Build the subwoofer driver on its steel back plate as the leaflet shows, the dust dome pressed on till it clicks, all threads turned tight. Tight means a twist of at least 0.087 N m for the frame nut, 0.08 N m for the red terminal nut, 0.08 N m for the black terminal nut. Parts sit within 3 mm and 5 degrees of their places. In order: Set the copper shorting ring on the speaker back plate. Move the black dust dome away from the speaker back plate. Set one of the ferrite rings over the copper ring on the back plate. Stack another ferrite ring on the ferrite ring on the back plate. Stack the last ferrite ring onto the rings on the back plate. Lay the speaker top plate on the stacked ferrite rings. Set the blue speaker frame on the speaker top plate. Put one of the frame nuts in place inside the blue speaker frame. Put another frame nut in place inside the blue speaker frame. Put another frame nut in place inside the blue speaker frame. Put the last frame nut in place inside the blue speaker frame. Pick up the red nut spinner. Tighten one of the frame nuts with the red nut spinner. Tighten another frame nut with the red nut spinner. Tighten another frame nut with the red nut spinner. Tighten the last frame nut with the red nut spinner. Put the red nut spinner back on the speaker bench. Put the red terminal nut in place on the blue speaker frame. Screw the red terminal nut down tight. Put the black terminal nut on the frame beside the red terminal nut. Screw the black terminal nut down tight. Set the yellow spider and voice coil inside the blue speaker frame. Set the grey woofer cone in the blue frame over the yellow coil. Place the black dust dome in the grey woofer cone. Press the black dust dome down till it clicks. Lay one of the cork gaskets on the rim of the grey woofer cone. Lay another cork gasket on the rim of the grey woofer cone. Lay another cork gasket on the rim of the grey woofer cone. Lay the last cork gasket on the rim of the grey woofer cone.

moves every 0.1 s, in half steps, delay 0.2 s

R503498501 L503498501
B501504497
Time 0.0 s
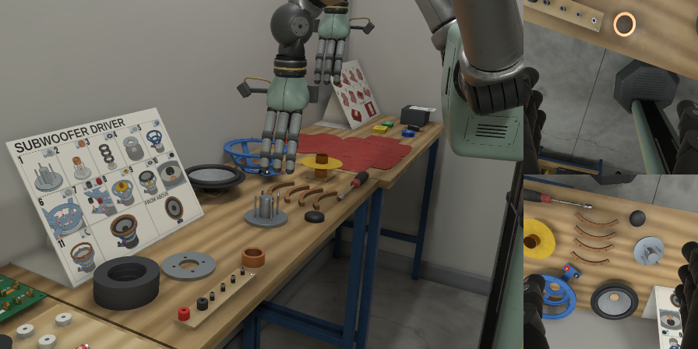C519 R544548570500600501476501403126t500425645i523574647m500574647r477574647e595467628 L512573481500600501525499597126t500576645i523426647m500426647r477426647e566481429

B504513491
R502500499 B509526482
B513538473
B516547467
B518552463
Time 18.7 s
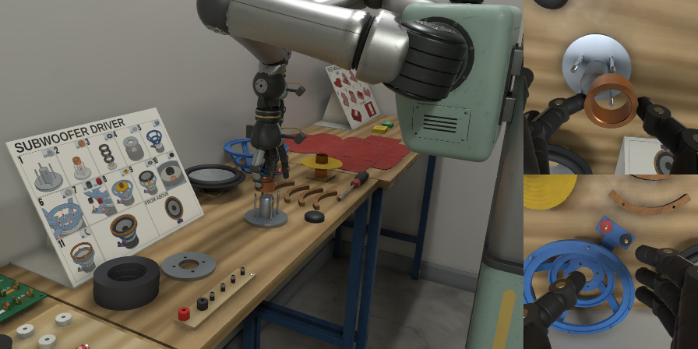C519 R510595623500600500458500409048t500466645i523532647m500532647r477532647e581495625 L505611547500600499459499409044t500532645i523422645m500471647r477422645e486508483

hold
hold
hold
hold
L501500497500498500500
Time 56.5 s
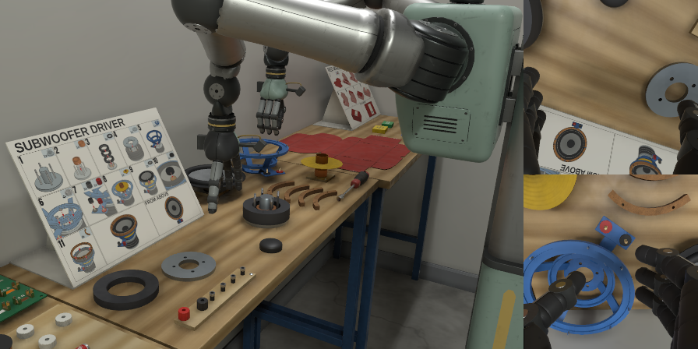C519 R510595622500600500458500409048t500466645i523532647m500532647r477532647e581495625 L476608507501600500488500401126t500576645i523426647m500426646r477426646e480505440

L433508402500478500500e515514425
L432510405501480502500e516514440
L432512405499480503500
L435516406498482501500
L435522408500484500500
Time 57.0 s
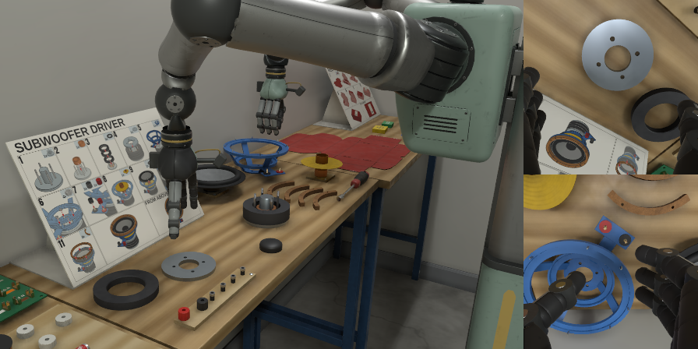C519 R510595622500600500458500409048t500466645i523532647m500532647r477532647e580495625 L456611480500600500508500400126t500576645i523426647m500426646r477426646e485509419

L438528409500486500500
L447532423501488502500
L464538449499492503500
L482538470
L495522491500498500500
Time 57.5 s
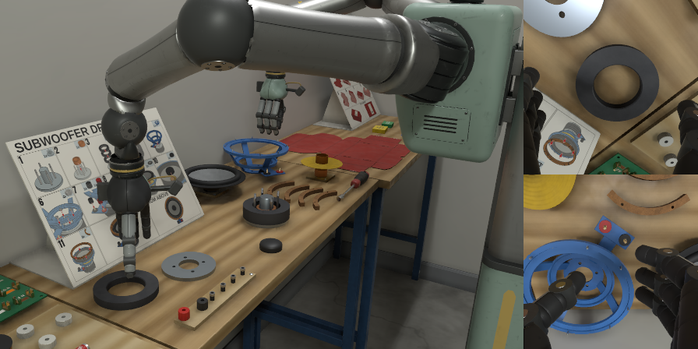C519 R510595622500600500458500409048t500466645i523532647m500532647r477532647e580495625 L440619458500600500520500402126t500576645i523426647m500426646r477426646e487515411

hold
hold
hold
hold
L502498499
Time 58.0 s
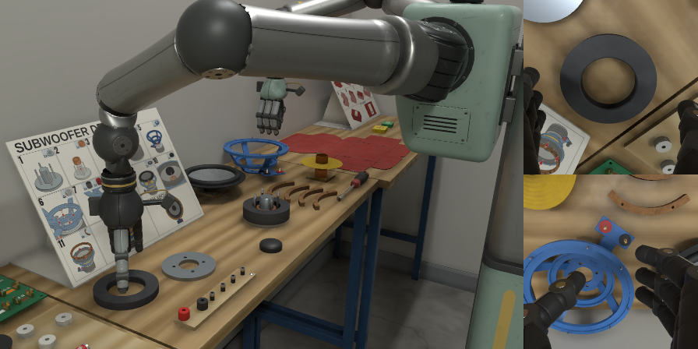C519 R510595622500600500458500409048t500466645i523532647m500532647r477532647e580495625 L439623457501600500521500402126t500576645i523426647m500426646r477426646e487517411

L503498501
hold
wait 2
L503524503499500503500
L502550506e489536516
L501552502e491542510
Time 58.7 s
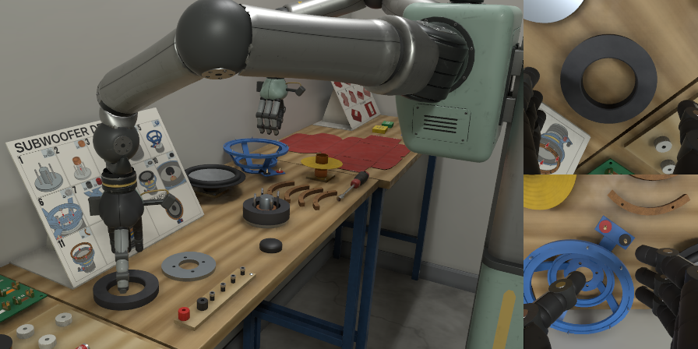C519 R510595622500600500458500409048t500466645i523532647m500532647r477532647e580495625 L439625457500600500521500402126t500576645i523426647m500426646r477426646e487518411

L503542501
L503522501
hold
hold
hold
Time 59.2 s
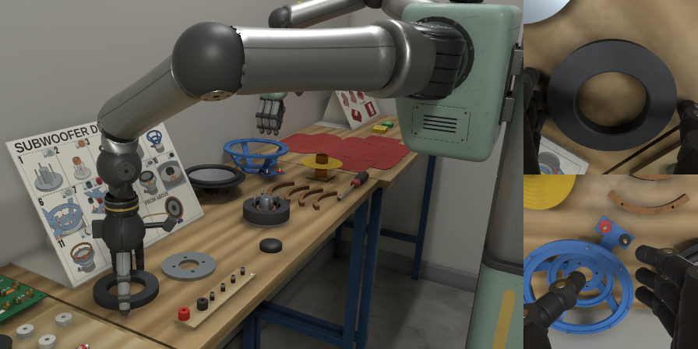C519 R510595622500600500458500409048t500466645i523532647m500532647r477532647e580495625 L439634457500600500521500402126t500576645i523426647m500426646r477426646e485524413

L502498499t500498500i500502500m500502500r500502500
Lt500494500i500505500m500506500r500506500
Lt500491500i500508500m500509500r500509500
Lt500489500i500510500m500510500r500510500
Lt500489500i500510500m500510500r500510500
Lt500502500i500511499m500499500r500510500
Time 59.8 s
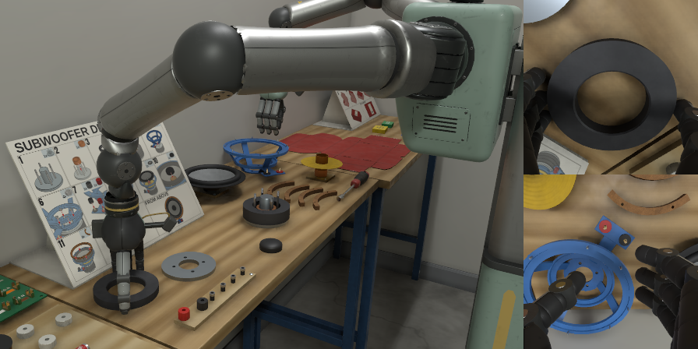C519 R510595622500600500458500409048t500466645i523532647m500532647r477532647e580495625 L439634457500600500521500402116t500568645i523435647m500434647r477435647e485524413

Lt500504501i500511500r500499500
Lt500495502i500500501m500505501r500502500
Lt500479504i500502501m500512502r500506501
Lt500467504i500508502m500517502r500514502
Lt500467503i500513502m500516502r500515502
Lt500468502i500515502m500519502r500518502
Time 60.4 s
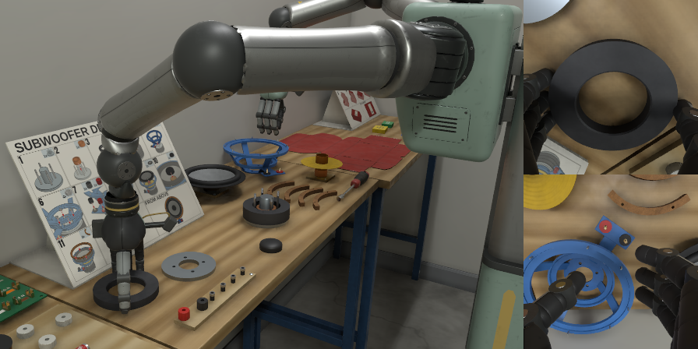C519 R510595622500600500458500409048t500466645i523532647m500532647r477532647e580495625 L439634457500600499521500402114t500568645i523439647m500436647r477440647e486524413

Lm500520502
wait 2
L506472504500502500500
L513444514500504500500
L531428540501506502500
L551428563500510500500
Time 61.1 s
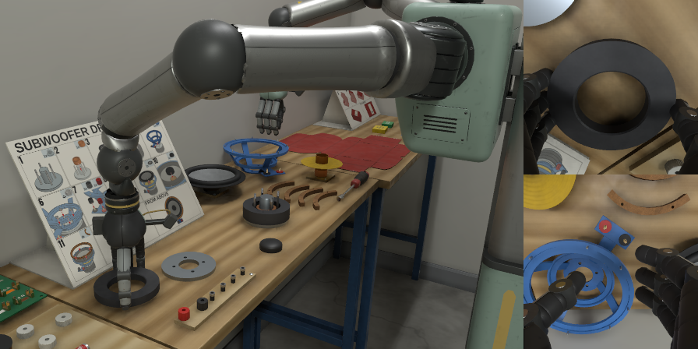C519 R509595622500600500458500409048t500466645i523532647m500532647r477532647e580495625 L440629459500600500519500402113t500567645i523440647m500436646r477440647e486522412

L561434581500514500500
L568448589500516500500e484474541
L569460591500518500500e481476551
L569464591500520500500e480478560
L571468592500520500500e479480564
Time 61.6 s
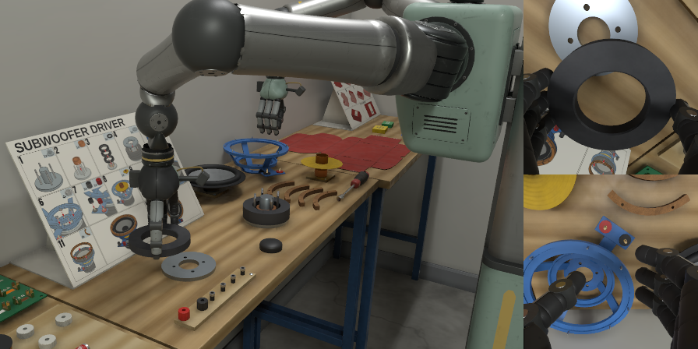C519 R510595622500600500458500409048t500466645i523532647m500532647r477532647e580495625 L456614480499600500506500400113t500567645i523440647m500436646r477440647e484515418

L571472592500520500500e482466578
L569476593500520500500e484466585
L569476593502522499500e488480589
L569480593502522499500e491484585
L571484592502520499500e495490599
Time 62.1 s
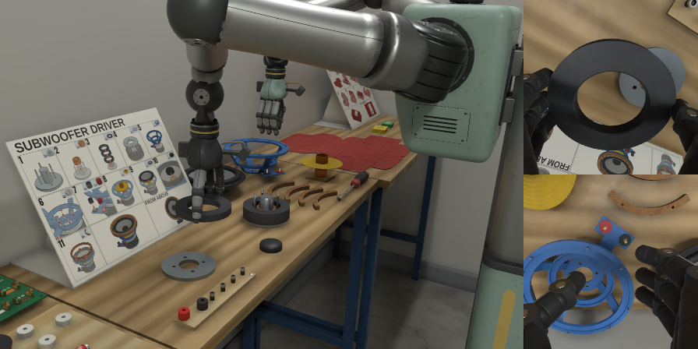C519 R510595622500600500458500409048t500466645i523532647m500532647r477532647e581495625 L475608506500600500487500401113t500567645i523440647m500436646r477440647e480508438

L571486590500518500500e500494599
L572488594502518499500e507494603
L569494593502518499500e513498601
L569498593502516499500e518506604
L563508580500512500500e519514593
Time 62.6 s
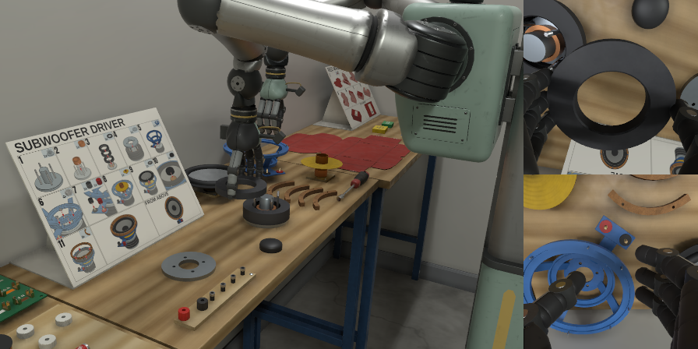C519 R510595622500600500458500409048t500466645i523532647m500532647r477532647e581496625 L495606533500600501469501405113t500567645i523440647m500436646r477440647e481506465

L552518567503510501500e520518578
L532528540503506501500e516520554
L513528514e507520527
L504516501
L499502496
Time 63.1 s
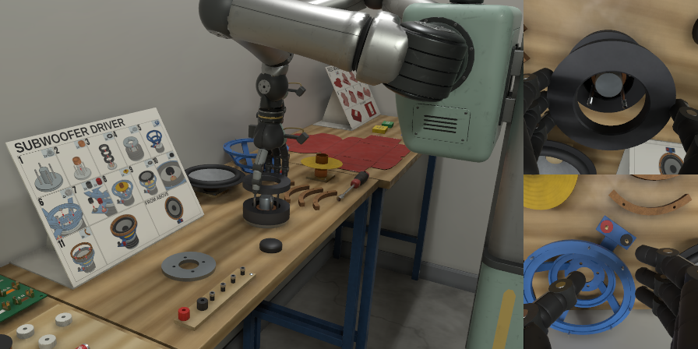C519 R510595623500600500458500409048t500466645i523532647m500532647r477532647e581495625 L506612548500600501462501408113t500567645i523440647m500436646r477440647e485510484

hold
hold
hold
hold
hold
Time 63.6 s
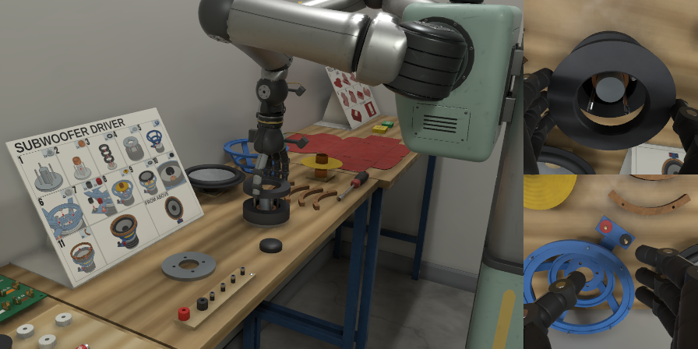C519 R510595622500600500458500409048t500466645i523532647m500532647r477532647e581495625 L506613548500600502462501408113t500567645i523440647m500436646r477440647e485511483

L501494496
hold
hold
hold
L502508499497504499500
L503522501
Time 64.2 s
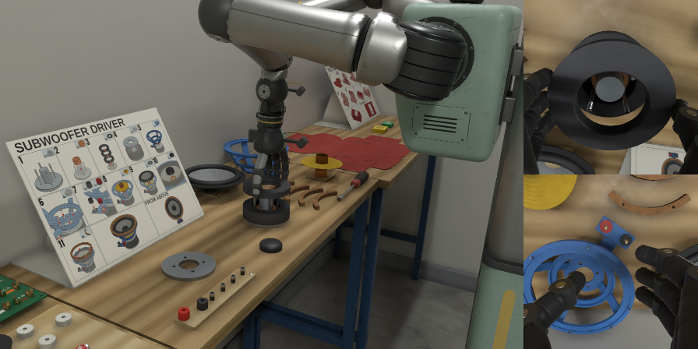C519 R510595623500600500458500409048t500466645i523532647m500532647r477532647e581495625 L506613548500600502462502408113t500567645i523440647m500436646r477440647e485511483

L502532499
L501536497500502500500t500470502m500521502
L503530497
L504520499
L501508497
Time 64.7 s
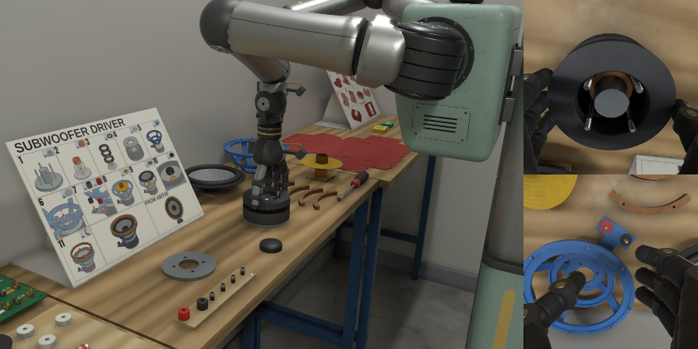C519 R510595623500600500458500409048t500466645i523532647m500532647r477532647e581495625 L506622548501600500459500409113t500567645i523440647m500436647r477440647e485517486

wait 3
L501500497t500485503i500507501m500510502r500509501
Lt500500501i500500501m500500501r500500501
Lt500501500i500499500m500499500r500499500
Li500499500r500499500
Lt500499500i500499500m500499500r500499500
Lt500500501i500499500m500499500r500499500
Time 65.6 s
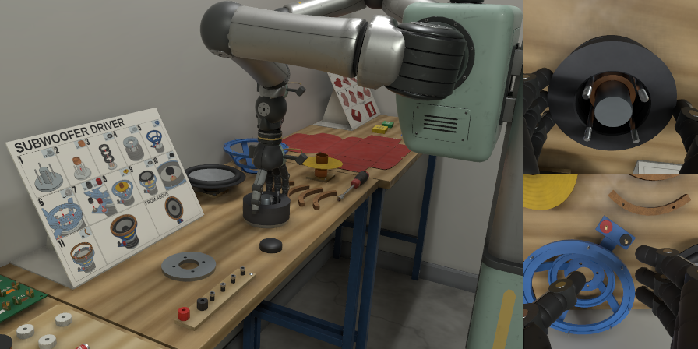C519 R510595622500600500458500409048t500466645i523532647m500532647r477532647e580495625 L506624549501600500459501409119t500570645i523438647m500434646r477438647e485518486

Lt500504500i500495500m500495500r500495500
Lt500506500i500491500m500493500r500491500
Lt500506499r500493500
Lt500503500i500493500m500496500r500493500
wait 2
L501488496
L501470496
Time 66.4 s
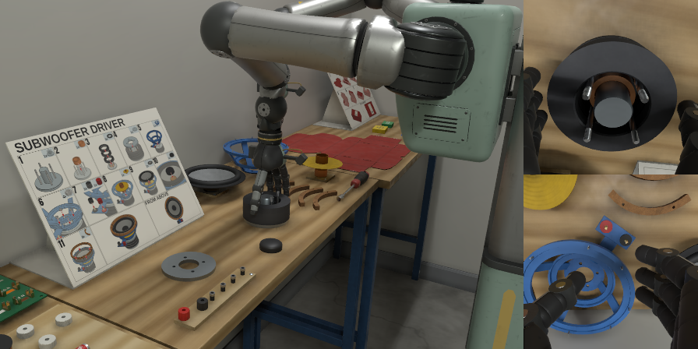C519 R510595622500600500458500409048t500466645i523532647m500532647r477532647e581495625 L506624549501600500459501409126t500576644i523426647m500425646r477426647e485518486

L501466497
hold
hold
hold
hold
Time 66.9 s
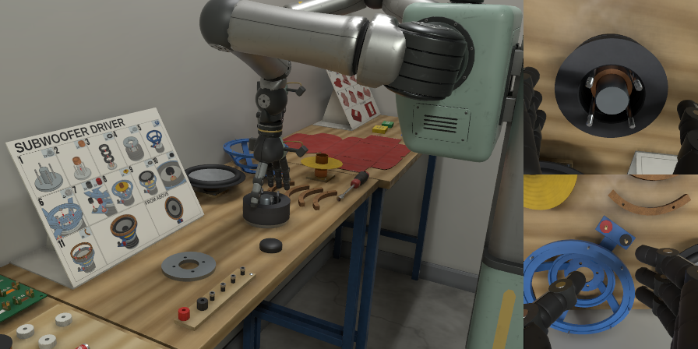C519 R510595622500600500458500409048t500466645i523532647m500532647r477532647e581495625 L506619549501600500459501409126t500576645i523426647m500425646r477426647e485515485

L501498497
L501494497t500497500i500502499m500503500r500502499
L501474496t500494500i500505499m500506500r500505499e501482497
L497456492t500491500i500508499m500509500r500508500e501468491
L486450471t500490500i500509500m500510500r500509500
L471456446t500489500i500510500m500510500r500510500
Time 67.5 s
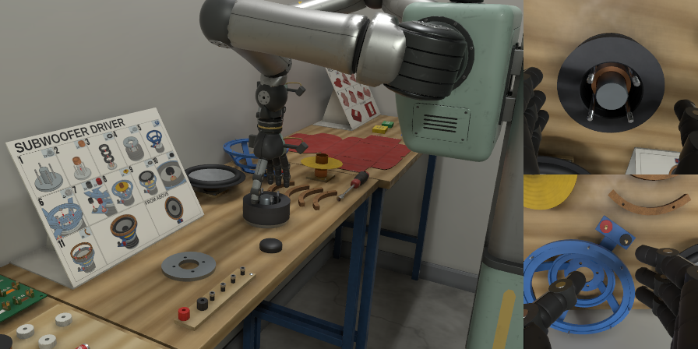C519 R510595623500600500458500409048t500466645i523532647m500532647r477532647e580495625 L506614548500600500459501409121t500570645i523432647m500432647r477432646e485511484

L457464422500502500500t500491500i500505500m500505500r500505500
L449478405i500505500m500505500r500505500
L445486398498502501500t500503500i500502500m500502500r500502500e485484399
L445492398498504501500t500494502i500507501m500508501r500508501e492488401
L445496400t500502500i500502500m500501500r500502500e496498400
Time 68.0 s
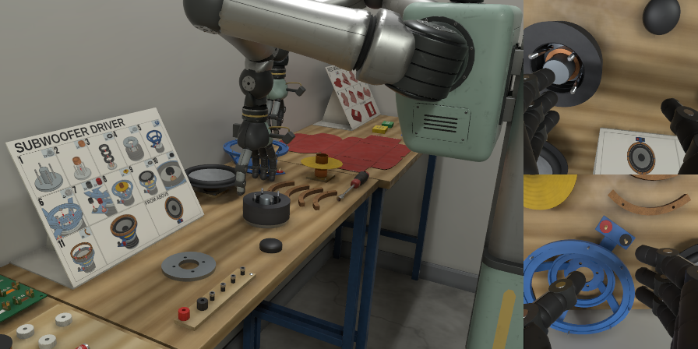C519 R510595622500600500458500409048t500466645i523532647m500532647r477532647e580495625 L494606527500600500458500409101t500560645i523441647m500442647r477441647e480505461

L445500398499504498500t500498499e502502400
L445506400t500494500i500503500m500503500r500503500
L443510401498502501500t500500499i500499500m500499500r500499500
L445516400498504501500t500500499
L447524404e517514427
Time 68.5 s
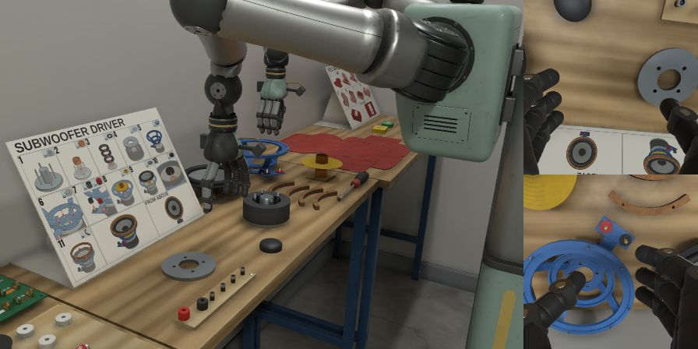C519 R510595622500600500458500409048t500466645i523532647m500532647r477532647e581495625 L478607500500600500455500411094t500557646i523445647m500445647r477446647e481506433

L455534416e516520440
L465542434e510524461
L479546463499502503500e501526485
L493544485e494522506
L502526499500500500500
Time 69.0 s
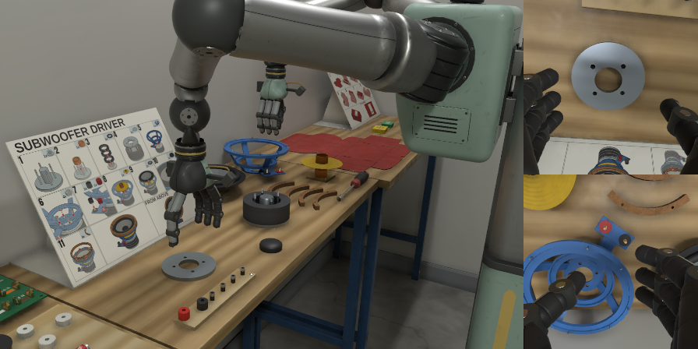C519 R510595622500600500458500409048t500466645i523532647m500532647r477532647e580496625 L466618480500600500453500412097t500558645i523443647m500444647r477444647e485512417

hold
hold
L502496499
hold
hold
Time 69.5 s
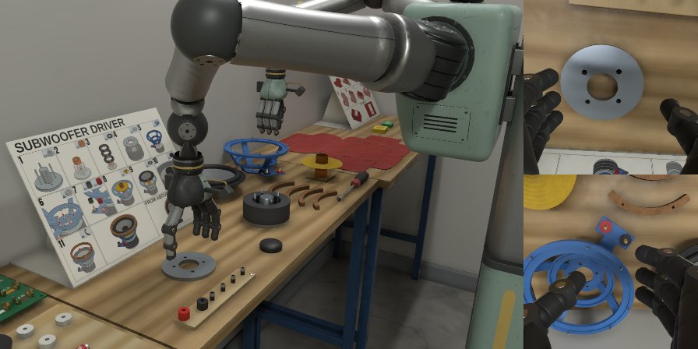C519 R510595622500600500458500409048t500466645i523532647m500532647r477532647e580495625 L466621480500600499453500412097t500558645i523443647m500444647r477444647e484514418

hold
L503498503
hold
hold
hold
L500518506
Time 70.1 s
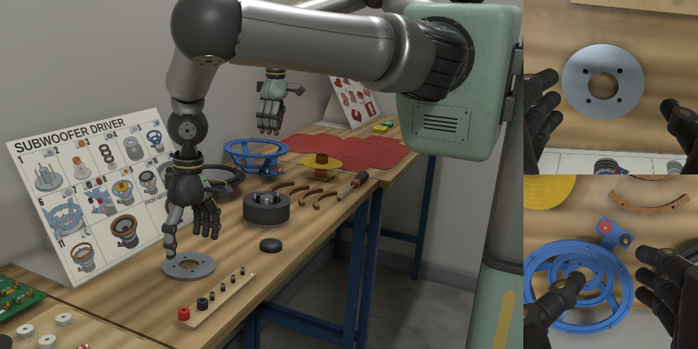C519 R510595622500600500458500409048t500466645i523532647m500532647r477532647e580495625 L466621480500600499453500412097t500558645i523443647m500444647r477444647e484513418

L498536513e487528525
L498542513e488536521
L499538511e491534518
L501532504e494522513
L503522501501500502500
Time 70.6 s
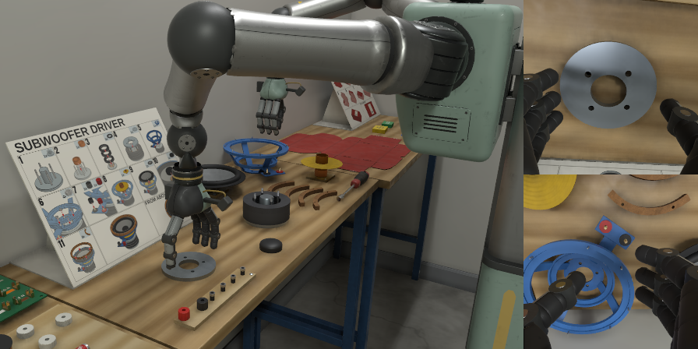C519 R510595622500600500458500409048t500466645i523532647m500532647r477532647e580496625 L465630483500600499453499412097t500558645i523443647m500444647r477444647e482520422

L503510501
L502504499
L501502497
hold
Lt500497500i500501499r500501499
Lt500494500i500504499m500501500r500504499
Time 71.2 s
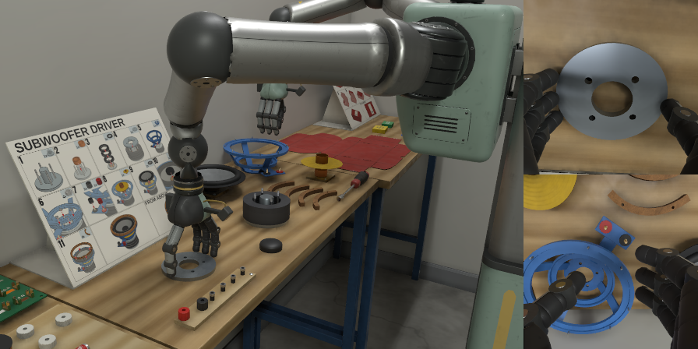C519 R510595622500600500458500409048t500466645i523532647m500532647r477532647e580495625 L465633483500600500453500412099t500558645i523443647m500442646r477444647e482522423

Lt500491500i500508500r500508500
Lt500489500i500503500m500501500r500510500
Li500500501r500500501
Lt500500501i500502501r500501501
Lt500497501i500506501m500505501r500505501
Lt500499501i500506500
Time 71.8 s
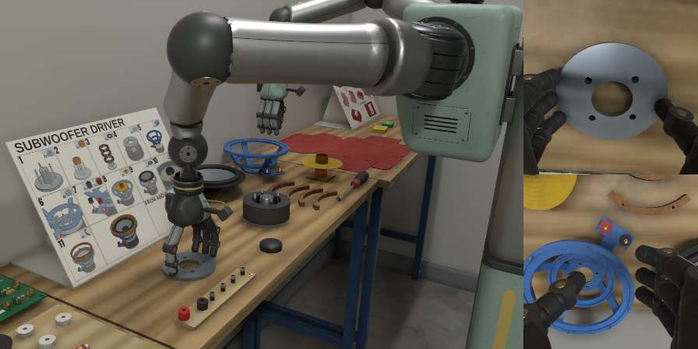C519 R510595622500600500458500409048t500466645i523532647m500532647r477532647e580495625 L465633483500600500453500412093t500552645i523445647m500441646r477446646e482522423

Lt500498501r500505500
hold
Lt500496500
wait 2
L501478497
L506452504
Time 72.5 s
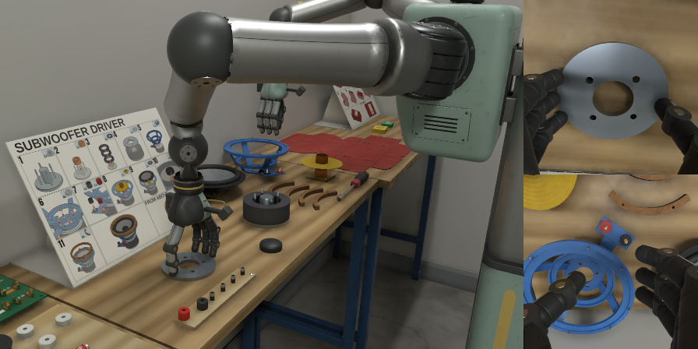C519 R510595622500600500458500409048t500466645i523532647m500532647r477532647e580495625 L465633483500600500453500412092t500553645i523449646m500443647r477449646e482521423

L520434527t500496500i500504500m500504500r500504500
L536428549t500496500i500504500m500504500r500504500
L545434569500502500500t500501500i500503500m500501500r500502500
L551446582t500499500i500505500m500503500r500505500e486468570
L551460582t500496500i500507500m500506500r500505500
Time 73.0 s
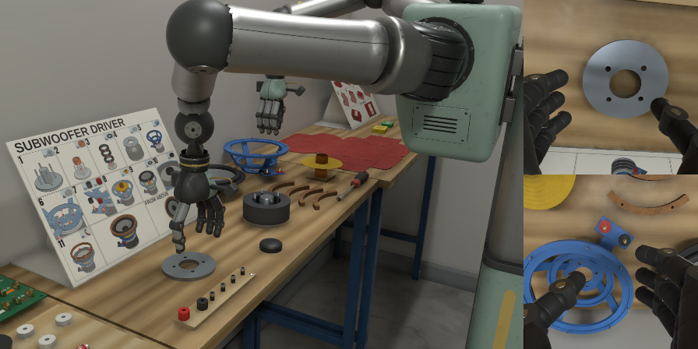C519 R510595622500600500458500409048t500466645i523532647m500532647r477532647e580495625 L470618491499600500453500412082t500548645i523453646m500448647r477454647e481515427

L532476550t500492500i500505500m500510500r500505500
Lt500490500i500505500m500511500r500505500
Li500505500m500511500r500505500
L501498496t500497500m500504500r500505500
Li500501500r500501500
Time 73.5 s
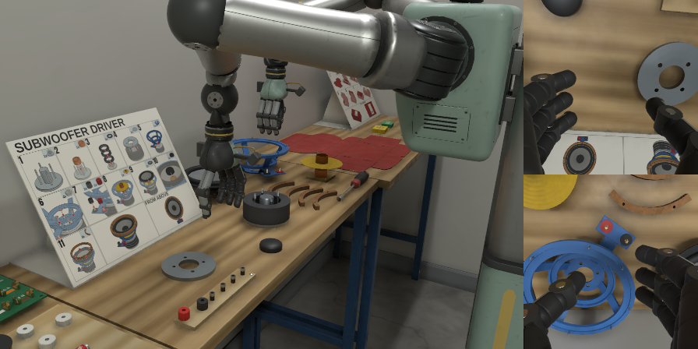C519 R510595623500600500458500409048t500466645i523532647m500532647r477532647e580495625 L479611505500600500452500412065t500541645i523460646m500458647r477460647e479511437

Lt500492499i500504500m500503500r500504500
L492502484t500496499i500499500m500500499r500499500
L480504458t500509501i500489501m500490501r500489501
L467508433t500522500i500480500m500481500r500480500
L458514419t500522500i500481500m500482500r500481500
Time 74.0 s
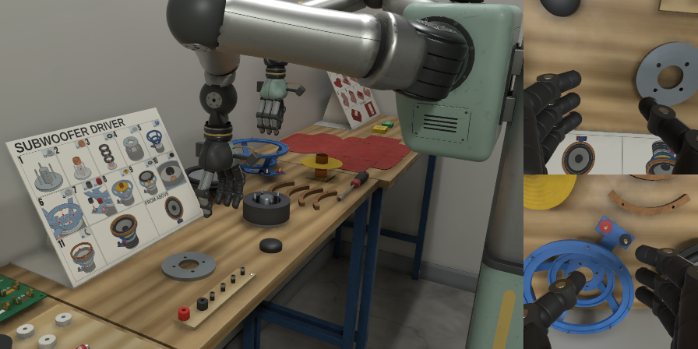C519 R510595623500600500458500409048t500466645i523532647m500532647r477532647e580495625 L477612502500600500452500412055t500536645i523463647m500463647r477463647e480511433

L459526423500498500500r500488499
L468536437e511516463
L481542462
L494540487
L502526499
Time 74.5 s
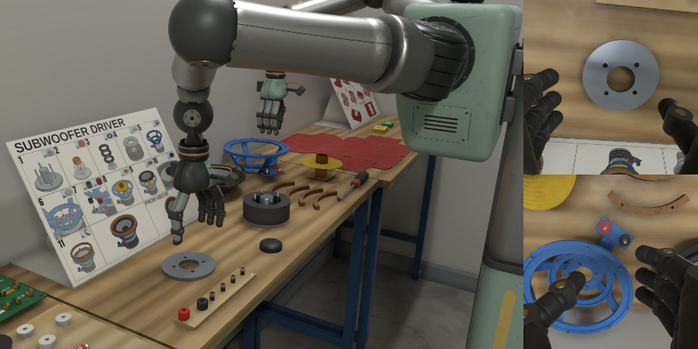C519 R510595622500600500458500409048t500466645i523532647m500532647r477532647e580495625 L467619483500600500453500412096t500557645i523443647m500443647r477443647e483516419

L504508501
Lt500501500
L502498499
hold
L498516501
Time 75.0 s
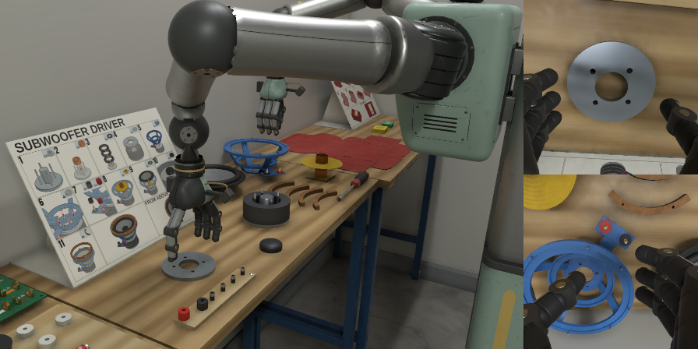C519 R510595622500600500458500409048t500466645i523532647m500532647r477532647e580495625 L466624483500600500453500412098t500558645i523443647m500443647r477443647e483518420

L496538501
L498544501
L500536500
L502520499
hold
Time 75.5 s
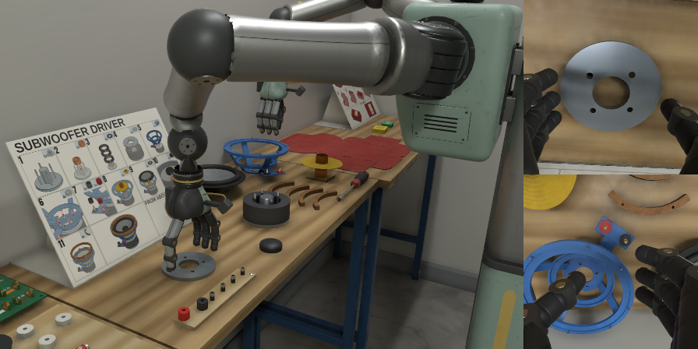C519 R510595622500600500458500409048t500466645i523532647m500532647r477532647e580495625 L465631483500600499453500412098t500559645i523443647m500443647r477443647e482522422

hold
hold
Lt500498500r500501500
Lt500495500i500504500m500501500r500504500
Lt500491500i500507500m500501500r500508500
Lt500488500i500510500r500510500
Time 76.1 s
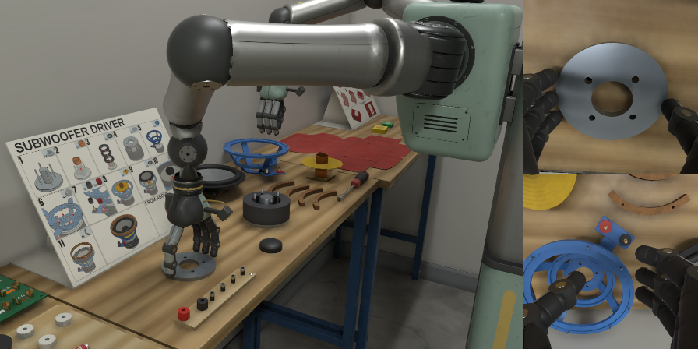C519 R510595622500600500458500409048t500466645i523532647m500532647r477532647e580495625 L465633483500600500453500412100t500559645i523443647m500441646r477444647e482522422

Li500499500r500499500
Lt500492500r500498500
Lt500498501i500504500m500504501r500504500
Lt500500501r500507500
Lt500500501i500507501m500505501
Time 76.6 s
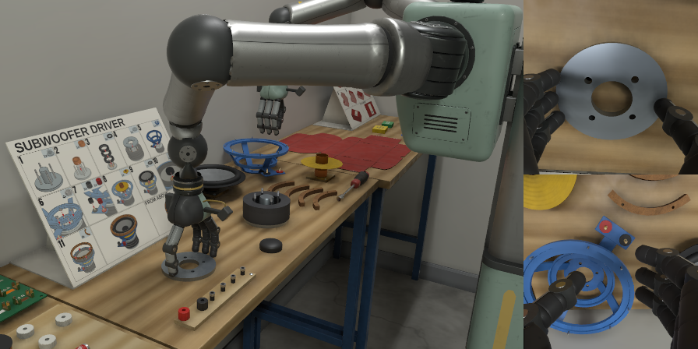C519 R510595622500600500458500409048t500466645i523532647m500532647r477532647e580495625 L465633483500600500453500412093t500552645i523445647m500441646r477446646e482522422

Lt500497500i500505500m500505500
hold
L501502496
Lt500496500m500504500r500504500
Lt500495501i500504501
